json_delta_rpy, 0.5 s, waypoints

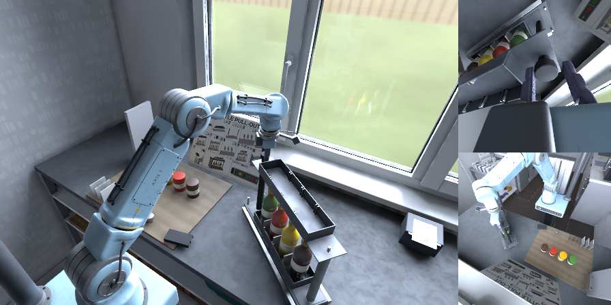R 642 -141 313, -1 0 -100, 81 59 -1, 41. Base. Camera -81 -438 886, 69 43 -58, 54 -84 1

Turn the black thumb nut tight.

{"arm": {"position": {"x": 1.5, "y": 1.1, "z": 0.0}, "rotation": {"roll": 0.3, "pitch": -0.4, "yaw": 0.0}, "grip": 0.01}, "base": {"forward": 0.0, "left": 0.1, "turn_left": 0.0}}
